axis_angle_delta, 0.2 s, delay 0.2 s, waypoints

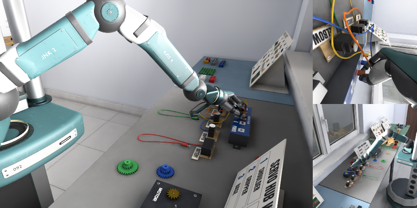R 538 584 61, 78 18 -60, -9 98 16, 0, tips 11 39 124, 17 60 126, 7 45 63. Base. Camera 636 -204 452, -46 77 -44, 85 52 1

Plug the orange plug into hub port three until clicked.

position: 0.0 0.0 -0.2; rotation: 0.47 -0.29 -0.84 0.3; gripper: 0.0; thumb: 0.5 1.5 -0.5; index: 0.2 -1.9 -0.7; middle: 0.0 0.0 0.0
base: 0.0 0.0 0.0
